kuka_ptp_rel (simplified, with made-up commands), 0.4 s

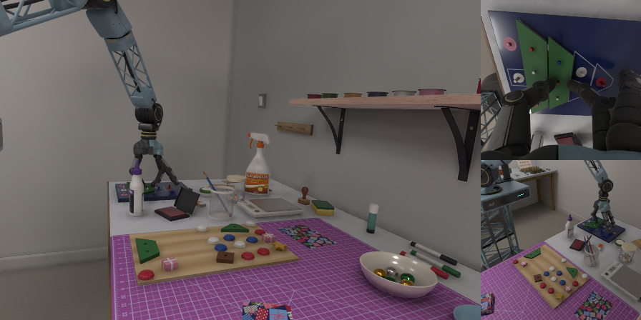R joints -45 53 0 89 -1 38 49, 586 524 47, 0 0 -100, 100 -6 0, 21, tips 0 -22 176, 30 110 169, 0 22 178, -30 110 169. Torso joints 520. Camera 329 -695 344, 48 86 -15, 88 -48 7

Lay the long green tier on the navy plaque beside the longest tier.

PTP_REL {A1 0.02, A2 -0.04, A3 -0.01, A4 0.10, A5 -0.01, A6 -0.06, A7 -0.02}
GRIP(30.2)
SET_thumb({thumb_x 0.0, thumb_y -3.8, thumb_z 0.2})
SET_index({index_x 0.0, index_y 1.2, index_z -0.9})
SET_middle({middle_x 0.0, middle_y 1.9, middle_z -0.1})
SET_ring({ring_x 0.0, ring_y 1.2, ring_z -0.9})
